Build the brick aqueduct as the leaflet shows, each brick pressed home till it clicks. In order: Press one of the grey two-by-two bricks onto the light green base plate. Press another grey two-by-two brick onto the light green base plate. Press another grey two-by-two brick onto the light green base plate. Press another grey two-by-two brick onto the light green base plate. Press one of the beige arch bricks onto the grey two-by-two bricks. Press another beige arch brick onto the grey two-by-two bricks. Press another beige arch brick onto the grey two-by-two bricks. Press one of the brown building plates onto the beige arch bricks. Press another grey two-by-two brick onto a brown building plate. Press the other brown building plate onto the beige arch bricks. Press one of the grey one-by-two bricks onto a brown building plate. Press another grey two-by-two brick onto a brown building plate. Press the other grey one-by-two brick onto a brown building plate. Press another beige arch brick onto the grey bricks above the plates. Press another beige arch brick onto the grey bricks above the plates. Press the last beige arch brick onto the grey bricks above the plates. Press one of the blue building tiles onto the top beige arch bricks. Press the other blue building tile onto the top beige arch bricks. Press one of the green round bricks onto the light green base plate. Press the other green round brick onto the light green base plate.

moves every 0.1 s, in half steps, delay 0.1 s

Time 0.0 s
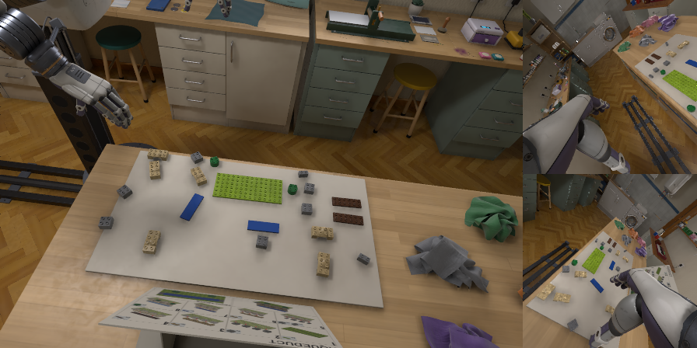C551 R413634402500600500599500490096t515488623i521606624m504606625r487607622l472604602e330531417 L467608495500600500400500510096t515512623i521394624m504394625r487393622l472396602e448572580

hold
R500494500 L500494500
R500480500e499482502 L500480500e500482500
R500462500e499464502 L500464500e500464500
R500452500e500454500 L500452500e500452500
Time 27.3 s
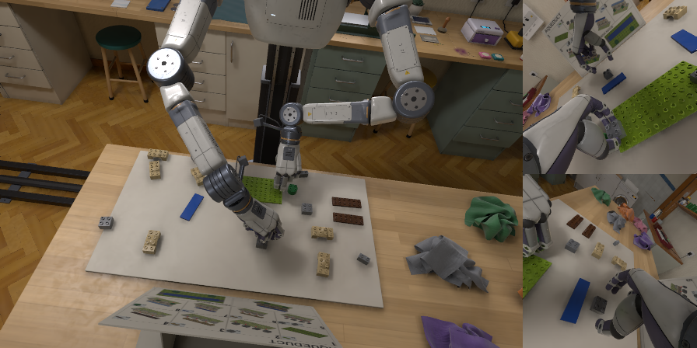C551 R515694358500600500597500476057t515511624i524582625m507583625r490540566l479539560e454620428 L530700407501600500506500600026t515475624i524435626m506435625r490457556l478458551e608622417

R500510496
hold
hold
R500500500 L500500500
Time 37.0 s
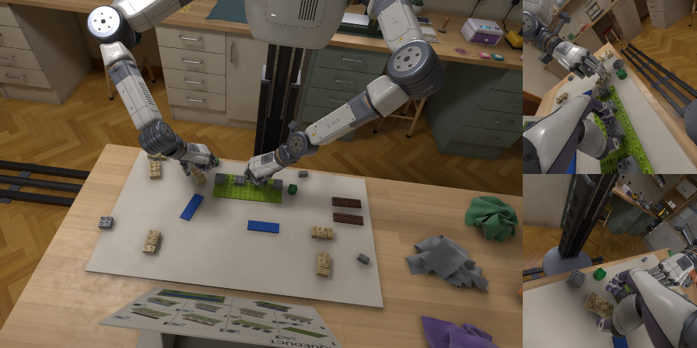C551 R464699415499600500588501548049t515515624i523578625m507579625r490540566l479539559e408613460 L513701409499600502600501497026t515475624i523435626m507434625r490458556l478458551e590590403

R500522500t500504500i500495500m500495500
R500514500t500504500i500495500m500495500 L497502501
Rt500504500i500495500m500495500 L499502497
Rt500504500i500495500m500495500
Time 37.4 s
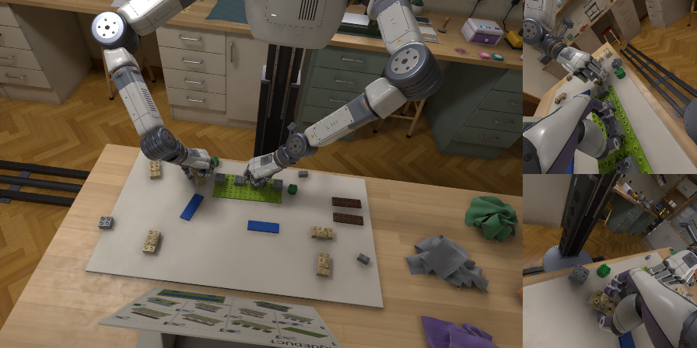C551 R464704415499600500588501548037t515520624i523572625m507572625r490540566l479539559e409615460 L513702410499600502600501497026t515475624i523435625m507434625r490458556l478458551e589591403

Rt500504500i500495500m500495500 L503502497
Rt500505500i500495500m500495500 L504502500
Rt500502500i500495500m500495500 L502504501
Rt500506499i500498499m500498499 L500508500
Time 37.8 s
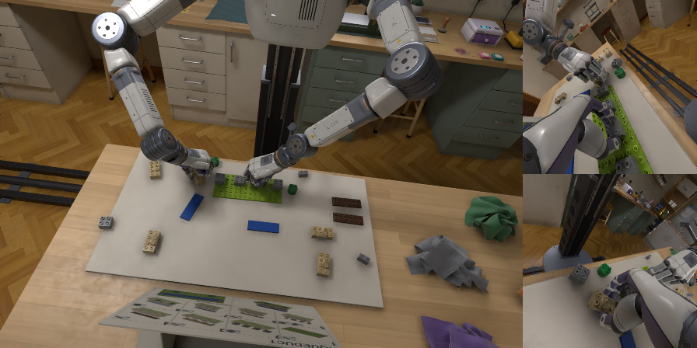C551 R464704415500600500588501548029t515523625i524567626m507568626r490540566l479539559e409615460 L513702409499600502600501497026t515475624i523435625m507434625r490458556l478458551e590591403

R500492500t501518496i499493498m499493497r500500498l500501498 L500516500
R500484500t503529491i498488496m499489495r500500497l500500497 L500524500
R499468497t503530489i498486495m499487494 L500522500
R499458497t503530489i498484495m499485494r500500497l501500498
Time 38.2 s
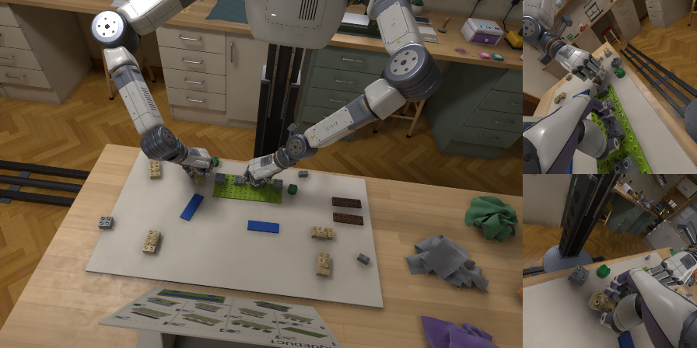C551 R464702415499600499588501548026t515525624i523566625m506567625r490540564l479539557e408614460 L513703409498600502600502497026t515475624i523435625m507435624r490458556l478458551e590593404

R499468497r500500497l501501498 L502508501
Rm500485494l501501498 L502500501
Rr500500497l500500498 L500500500
hold
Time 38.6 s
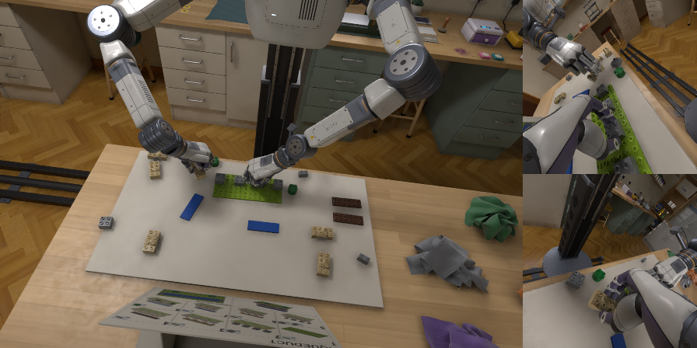C551 R464697415499600500588501548026t515526624i523566625m506566625r490540561l479540554e407612461 L513703409499600502600501497026t515475624i523435625m507434624r490458556l478458551e590592404

Rr500501497l500500498
hold
hold
R504488500500506500500r499501498l500501499 L500500500t501484496i499508498m499507498
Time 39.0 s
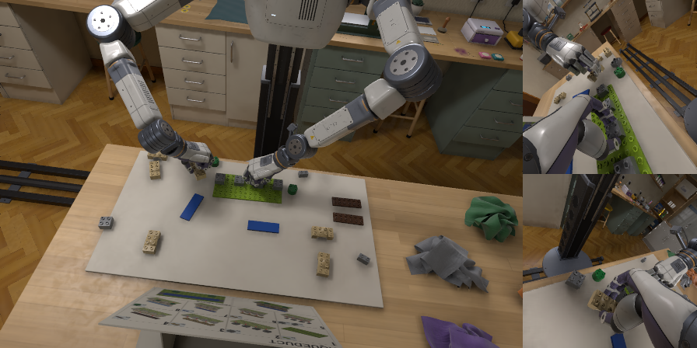C551 R464696415499600500588501548026t515526624i523566625m507566625r490541558l479540552e407612461 L513703409499600502600501497026t515475624i523435625m507434624r490458556l478458551e590592404

R510476498500514500500 L500498500t500499500i500500501m500501500
R521476497500530500500 Lt500502500i500498500m500498500
R530486496500546500500r500502499l500501499e487490518 L500494500t500504500i500496500m500496500
R537494497500556500500e486490520 L501476498t500509500i500489499m500490500r500501502l500501501
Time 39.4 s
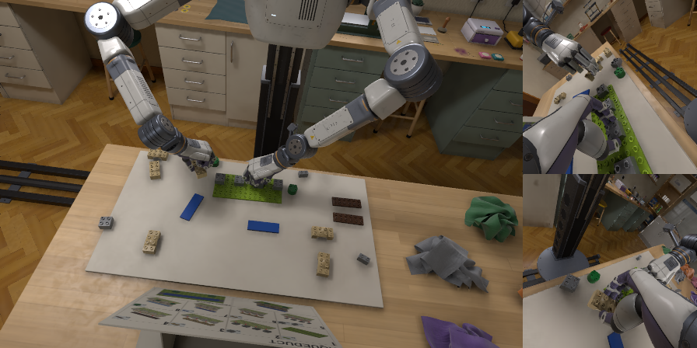C551 R467693414499600500594501535026t515526624i523566625m507566625r490542556l478541551e405610464 L513703410499600502600501497030t515478624i523433626m507432625r490458556l478458551e590592404

R539498496500560500500 L504458495500496500500t500513499i500484499m500486500r500503503l501503503
R539500496500560500500 L523448480498480499500t500509500i500488500r500501506l501502505
R539498496500560500500 L543450463498462499500t500504500r500501504l500501503
R542496495498558499500 L560468446500448500500i500499500r500500503l500500502e597502514
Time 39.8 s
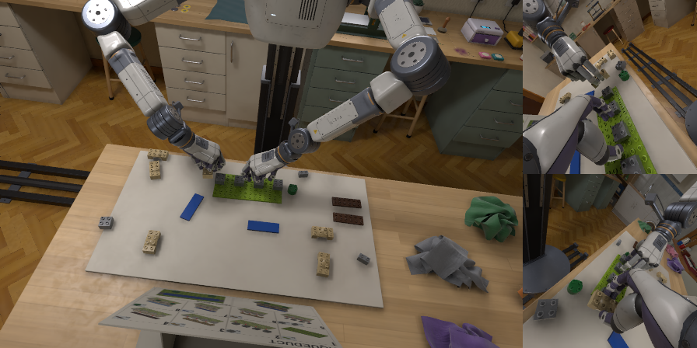C551 R474692413499600500600501494026t515526624i523566625m507566625r490543556l478542551e403609467 L516694407499600501600501506056t514489624i523418625m507419625r490460561l479461555e598586403

R542498495498558499500 L567490440500442500500r500500502l500500502e597526523
R539498496501560498500 L569502439500438500500r500500502e592540529
R539498496501560498500 L569502439500438500500r500500502
R541498497501560498500 L568502437498438499500r500500502l501500502
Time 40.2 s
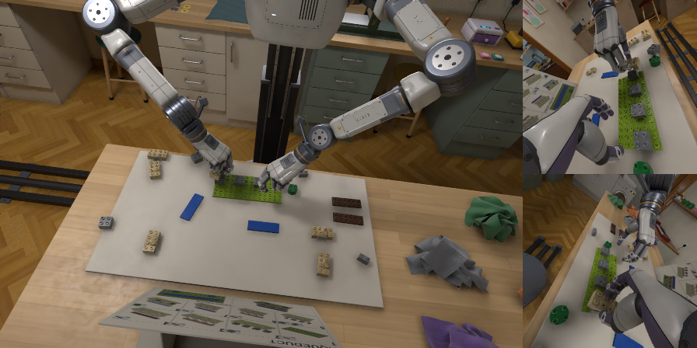C551 R481692412499600500592501460026t515526624i523566625m507566625r490543556l478542551e402610469 L527692397499600501592501540057t514489624i523418625m507418625r490460563l478461557e613590407

R542498495500560500500 L568502437499438497500r500500502
R540498494500560500500 L569502439501438498500
R538498493497562501500 L569502439500438500500l500500501e536518523
R538498493497562501500 L568502437498438499500
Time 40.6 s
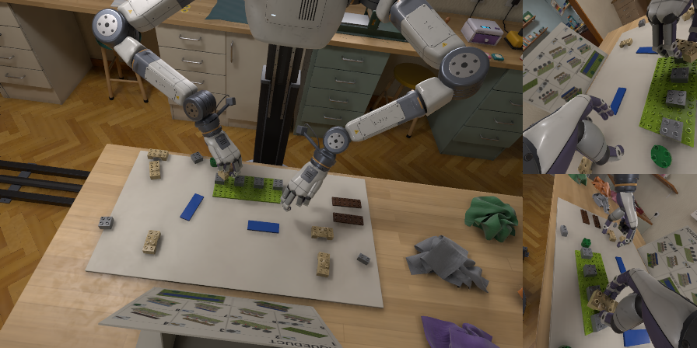C551 R490692412500600501568501427026t515526624i523566625m507566625r490543556l478542551e406620472 L541692384499600500566500575057t514489624i523418625m507418625r490460566l479461559e625596413

R538498493500560500500 L567502436498440499500
R538498493500560500500 L565504440501442498500
R540498494500560500500 L563506445501446498500e501508503
R540500494499558502500e574564492 L544516461501460498500e496512500
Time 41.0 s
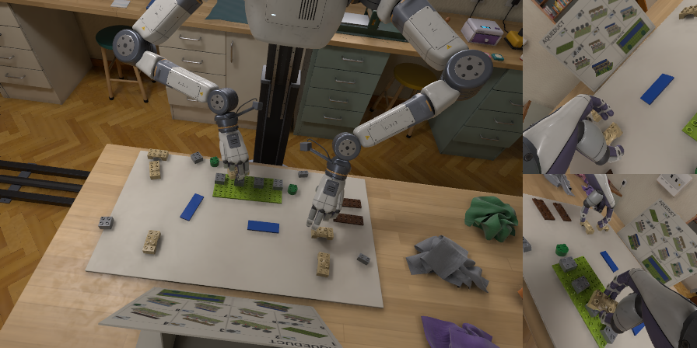C551 R499691410501600501526500404026t515526624i523566625m507566625r490543556l478542551e420638474 L557693370500600500524500597057t514489624i523418625m507418625r490460566l479461559e630600417

R536504494499552502500e572556491 L527524475498476499500e491518500
R526514496499538502500e557540495 L511520490498490499500
R516524499500524500500
R506520501
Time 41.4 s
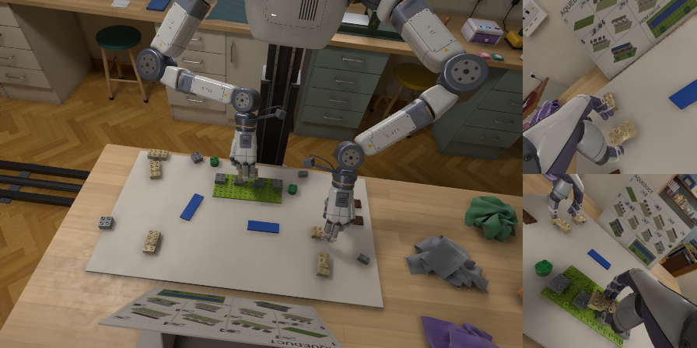C551 R505692409501600500496500400026t515526624i523566625m507566625r490543556l478542551e430646473 L562696365500600500509500600057t514489624i523418625m507418625r490460566l479461559e629602417

hold
hold
hold
hold
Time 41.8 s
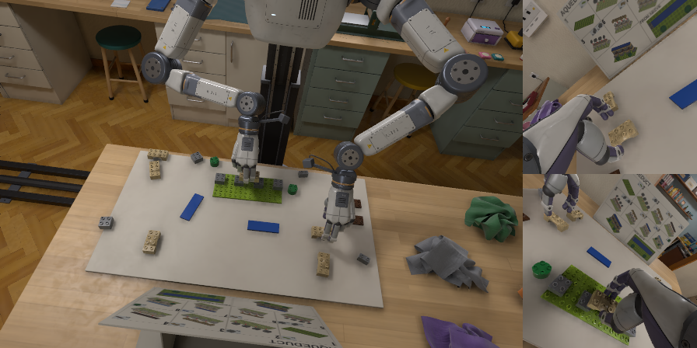C551 R505694410501600500492500400026t515526624i523566625m507566625r490543556l478542551e432647473 L562696365500600500509500600057t514489624i523418625m507418625r490460566l479461559e629602417

Rl501498502
hold
Rl501498502
Rl502498502
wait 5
R501508498 L499516502t501494500i500505500m499505500
R501516498497502501500 L499530502
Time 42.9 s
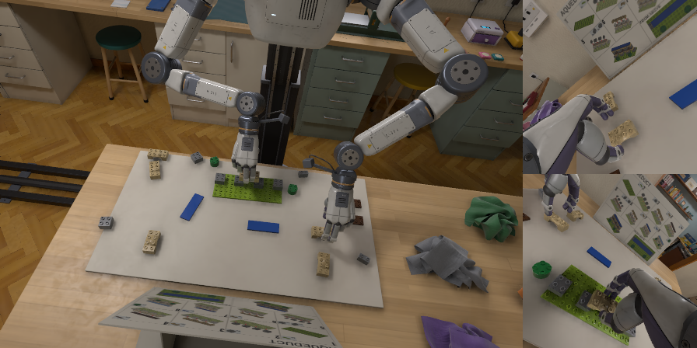C551 R505694410501600500492500400026t515526624i523566625m507566625r490544556l480538553e432647473 L562696365500600500509500600057t514489624i523418625m507418625r490460566l479461559e629602417

R501518503 L499536502i500505500
R502512505 L500532500t500496500i500505500m500504500
R498504504 L500522500t500496500i500505500m500504500
R497504501 L497514501i500505500m500504500
